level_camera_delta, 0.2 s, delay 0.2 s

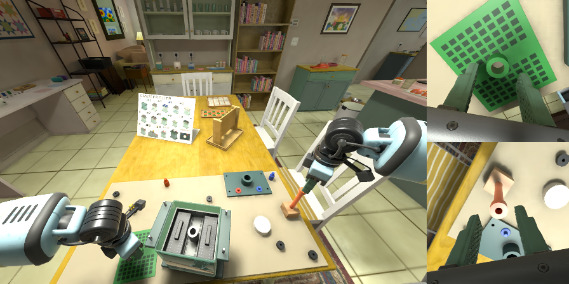R 321 413 287, 0 100 0, -64 0 -77, 40. L -256 556 146, 0 100 0, 82 0 -57, 46. Base. Camera 617, 0 62 78, 100 0 0

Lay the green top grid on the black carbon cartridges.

R500500500 L500527500500500500500 B500500500
